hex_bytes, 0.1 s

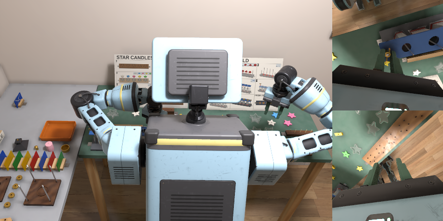R 492 913 960, 0 100 0, 86 0 -52, 44. L -42 1036 976, -2 100 0, -88 -2 48, 14. Base. Camera 1164, 1 68 73, 100 -1 0

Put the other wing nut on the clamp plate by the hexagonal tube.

8008008008008008009A3800800800800800800BC9800800800
